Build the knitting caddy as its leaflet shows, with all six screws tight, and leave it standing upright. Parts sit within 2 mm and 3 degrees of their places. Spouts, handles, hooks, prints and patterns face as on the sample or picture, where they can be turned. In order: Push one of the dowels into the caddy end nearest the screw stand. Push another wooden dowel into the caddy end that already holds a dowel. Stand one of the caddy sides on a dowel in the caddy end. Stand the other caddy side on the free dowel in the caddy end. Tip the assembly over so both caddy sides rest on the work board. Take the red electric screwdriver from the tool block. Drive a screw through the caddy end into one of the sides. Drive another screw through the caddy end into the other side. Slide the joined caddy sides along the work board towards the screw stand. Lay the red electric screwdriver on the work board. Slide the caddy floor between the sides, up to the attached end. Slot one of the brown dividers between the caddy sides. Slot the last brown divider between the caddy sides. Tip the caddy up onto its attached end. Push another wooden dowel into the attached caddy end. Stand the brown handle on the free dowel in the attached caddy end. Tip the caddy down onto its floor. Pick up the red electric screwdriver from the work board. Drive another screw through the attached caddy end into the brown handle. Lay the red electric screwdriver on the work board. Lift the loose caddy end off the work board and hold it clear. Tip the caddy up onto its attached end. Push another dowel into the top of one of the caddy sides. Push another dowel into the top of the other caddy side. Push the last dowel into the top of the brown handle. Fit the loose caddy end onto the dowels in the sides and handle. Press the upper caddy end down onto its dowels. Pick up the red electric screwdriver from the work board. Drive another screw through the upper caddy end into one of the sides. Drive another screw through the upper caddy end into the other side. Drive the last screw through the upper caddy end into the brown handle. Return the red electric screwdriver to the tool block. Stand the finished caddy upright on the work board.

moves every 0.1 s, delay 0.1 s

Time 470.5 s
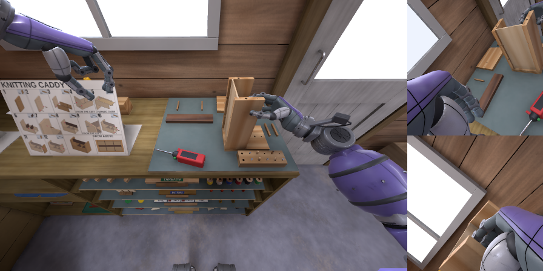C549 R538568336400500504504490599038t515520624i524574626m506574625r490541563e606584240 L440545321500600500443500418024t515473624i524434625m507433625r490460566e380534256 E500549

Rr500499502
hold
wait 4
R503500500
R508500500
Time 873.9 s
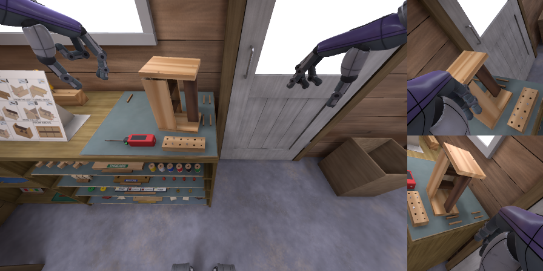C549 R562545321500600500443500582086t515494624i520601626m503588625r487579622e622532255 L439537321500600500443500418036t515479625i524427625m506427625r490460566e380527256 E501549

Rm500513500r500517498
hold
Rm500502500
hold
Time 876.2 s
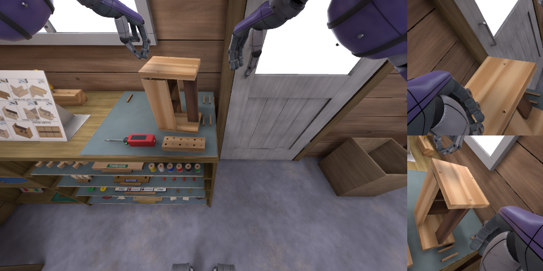C549 R521543351501600499443501582028t515527625i521570626m504570626r487570622e587529294 L453542371500600499442499419002t516459622i523442624m506442624r490460565e412524293 E501549

R457498533t501509498i500494499m500497499r500494500 L506513526m500498501
R457498533t500501500i500497500m500497500r500498500 L503512513
R456498533t501505498i500496499m500497499r500497500 L500507505
R457500532t502516494i500490497m500494498
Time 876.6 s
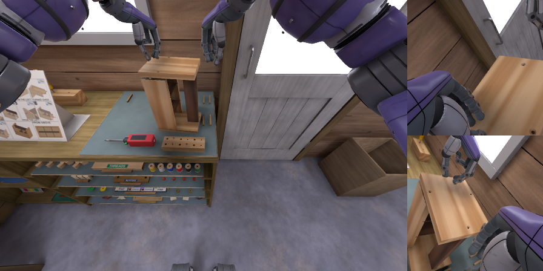C549 R502543365500600499443501582017t515532624i521563625m504565625r487563622e565525302 L455547381500600499442499419014t515468624i524439625m506439625r490460566e419525297 E501549

R462503529t500500501i500498500m500497500
R469508525t500506499i500496499m500498500
R482510516t499490504i500504502m500501502
R492511508t499495501m500500501
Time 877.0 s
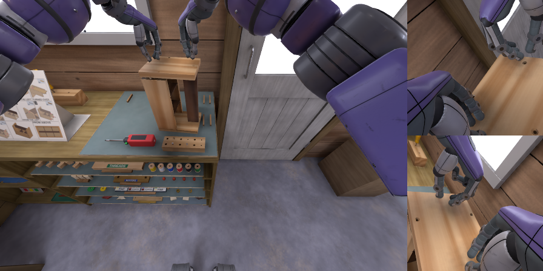C549 R487545376501600499443501582006t516538623i521558624m504562625r487562622e546522304 L455548381500600500442500419014t515468624i524439625m506439625r490460566e419525297 E501549

R498507504 L501500500
hold
R500500500
hold
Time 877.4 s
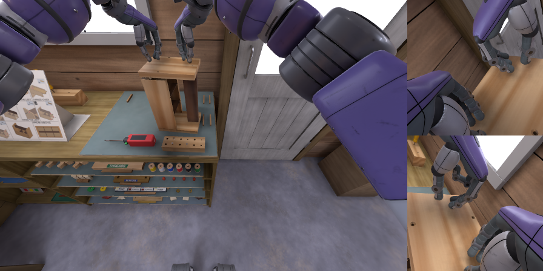C549 R486547377500600500443500582014t515533624i521561625m504562626r487562622e545523304 L455548381500600500442500419014t515468624i524439625m506439625r490460566e419525297 E501549

hold
hold
R500502500 L500503500
R500505500 L500506499
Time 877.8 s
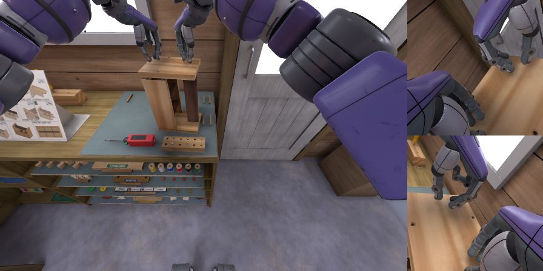C549 R486548377500600500443500582014t515532624i521561625m504562626r487562622e545523304 L455548381500600500442500419014t515468624i524439625m506439625r490460566e419525297 E501549

R500508500 L500508499e496501499
R500509500 L500509500
R500508500 L500509500
R500507500 L500512500
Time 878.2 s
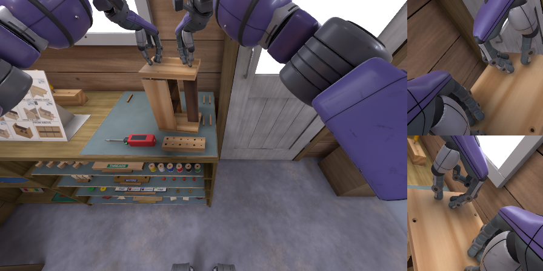C549 R486551377500600500443500582014t515532624i521561625m504562626r487562622e546526304 L455551381500600500442500418014t515468624i524439625m506439625r490460566e417526297 E501549

R500509500 L500514500
R500510501i501500500 L500516501
R500512501t501499501 L499519501
R500513501 L499521501
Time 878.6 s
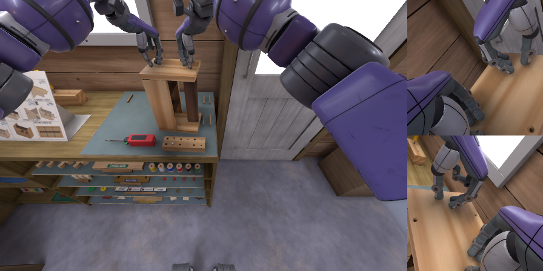C549 R486552378500600501443499582013t514533624i521561625m504562625r487562622e547527305 L455552381501600501442501418013t514467624i524439625m506439625r490460566e417527297 E501549

R500514502e504503500 L499523502t501501501
R500514502 L500524502
R500514503
Rt502496501m501499499 L499524503
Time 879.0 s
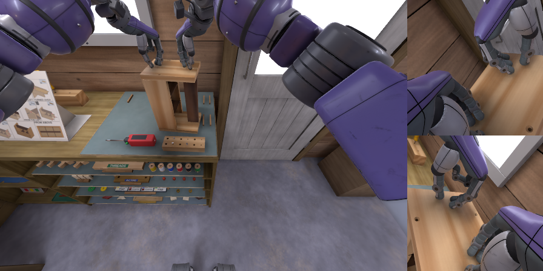C549 R486553378499600501443499582012t514535624i521562626m504562625r487562622e548526306 L455552381501600501442502418012t513466623i523439625m506439625r490460566e416528297 E501549

Rt502495501 Lt503503502m501499500
Ri500499500
Rt502494502m500500501 Lt504504502
Ri500499500m499501501
Rt503494502 Lt505505502m499500500
Rt503493502
Ri499498499 L499523504t505506502
R499511503t503492502 L499519503t506506502
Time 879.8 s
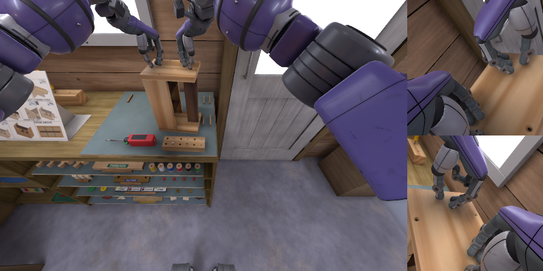C549 R486553378499600501443499582012t514535624i521562626m504561625r487562622e547526305 L455552381501600501442501418012t513466624i524438625m506438625r490460566e417528297 E501549

R500506503 L499514503m500501500
R500499503t504491502i500500501 L499505503t506507502
R499493502i501501501 L500496502
R499489501t502493502 L500491501t505506502
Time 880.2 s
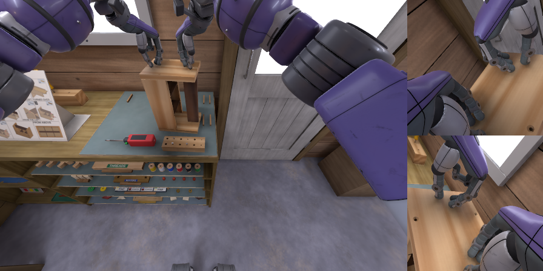C549 R486552377500600500443500582016t517529625i520561625m504561625r487562622e547525304 L455552381500600499442499419014t517468625i524439625m506439625r490460566e418527296 E501549

R500488499t498502500 L500488499t500501501
R500494499t497505499 L500492499t497497499
Rt497506498 Lt496496498
Lt497496498
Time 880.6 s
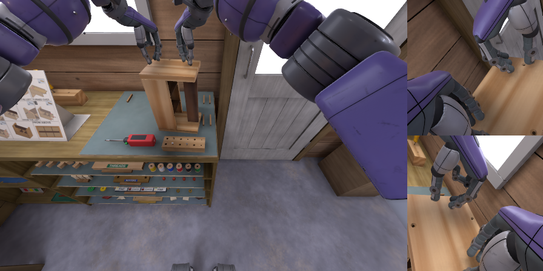C549 R486548377500600500443500582017t516529625i521561626m504561625r487562622e546523304 L455548381500600500442500419016t518470626i524439625m506439625r490460566e418525297 E501549

hold
hold
hold
L500502500
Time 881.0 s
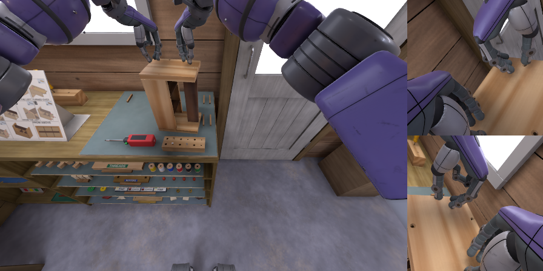C549 R486548377500600500443500582014t515532624i521561626m504561625r487562622e546523304 L455548381500600500442500419014t516468624i524439625m506439625r490460566e418525297 E501549

R501502500 L500503501
R501502500
hold
hold
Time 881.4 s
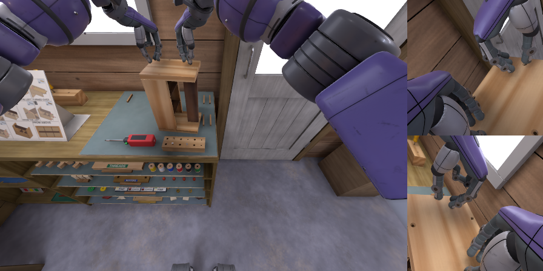C549 R486548377500600500443500582014t515532624i521561626m504561625r487562622e546523304 L455549381500600500442500419014t515468624i524439625m506439625r490460566e418525297 E501549

R500503500 L501501504
R500506500 L501502510
R500508501 L503502519
R500509501 L503503525
